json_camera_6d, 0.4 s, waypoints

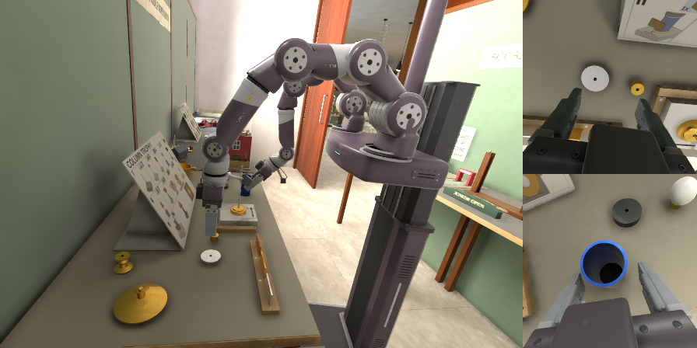R -55 46 1160, -73 62 28, 9 -32 94, 78. L -138 139 723, -11 94 33, -6 -34 94, 78. Base. Camera 484, 11 -94 -33
{"right": {"position": [-0.055, 0.046, 1.160], "rotation": [-0.676, -0.714, -0.180, 0.089, -0.322, 0.943], "gripper": 0.078}, "left": {"position": [-0.138, 0.139, 0.723], "rotation": [-0.993, -0.078, -0.093, -0.061, -0.340, 0.938], "gripper": 0.078}, "base": [0.000, 0.000, 0.000]}

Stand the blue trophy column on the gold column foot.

{"right": {"position": [-0.077, 0.051, 1.163], "rotation": [-0.676, -0.715, -0.180, 0.090, -0.322, 0.943], "gripper": 0.078}, "left": {"position": [-0.138, 0.139, 0.723], "rotation": [-0.993, -0.078, -0.093, -0.061, -0.340, 0.938], "gripper": 0.078}, "base": [0.000, 0.000, 0.000]}
